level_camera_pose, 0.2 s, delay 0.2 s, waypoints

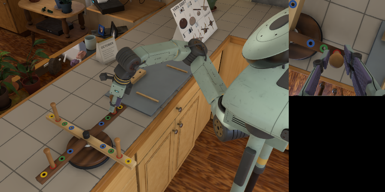R -149 746 833, -32 95 8, 25 1 97, 34. Base. Camera 869, -2 64 77, 100 3 0
R463687458468595508525501597034 B500500500

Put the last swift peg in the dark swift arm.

R476678455468595508525501597070
